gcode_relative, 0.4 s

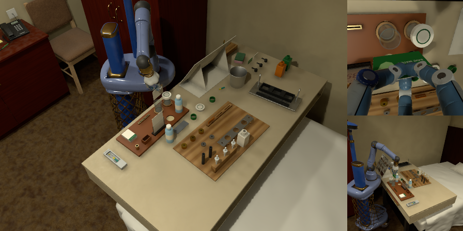R 168 -308 1089, 17 23 -96, 88 40 25, 0, tips 0 -5 146, 6 4 146, -8 5 146. Base. Camera 484 -1623 2332, -11 66 -74, 99 11 -5

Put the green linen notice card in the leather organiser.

G91 G1 X-64.2 Y-50.8 Z-62.6 A-0.3 B-0.2 C0.0 S1.7
